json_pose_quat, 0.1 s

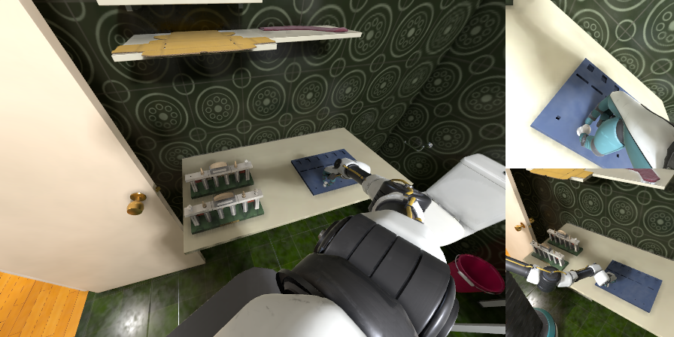R 269 -733 47, 0 0 -100, 93 -36 0, 7, tips 15 31 125, 16 62 126, 7 44 74, -10 40 66, -21 39 60. Base. Head -38 46. Camera 53 -57 764, 55 -43 -72, -62 -79 0
{"arm": {"position": [0.269, -0.733, 0.047], "rotation": [0.000, 0.825, 0.566, 0.001], "gripper": 0.007, "thumb": [0.015, 0.031, 0.125], "index": [0.016, 0.062, 0.126], "middle": [0.007, 0.044, 0.074], "ring": [-0.010, 0.040, 0.066], "little": [-0.021, 0.039, 0.060]}, "base": [0.000, 0.000, 0.000], "head": [-0.664, 0.800]}

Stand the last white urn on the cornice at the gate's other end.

{"arm": {"position": [0.269, -0.733, 0.046], "gripper": 0.000, "thumb": [0.015, 0.034, 0.124], "index": [0.015, 0.057, 0.126], "middle": [0.007, 0.044, 0.075], "ring": [-0.010, 0.041, 0.065]}}
